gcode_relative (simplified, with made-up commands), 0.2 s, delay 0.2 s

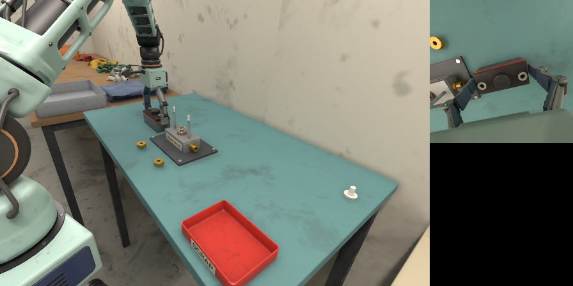R 562 243 888, -1 0 -100, 34 94 0, 129. Base. Camera -9 -376 1220, 75 46 -47, 54 -84 3

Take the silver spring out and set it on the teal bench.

G91 G1 X-2.1 Y-5.7 Z41.3 A0.1 B-0.1 C11.8 S128.5
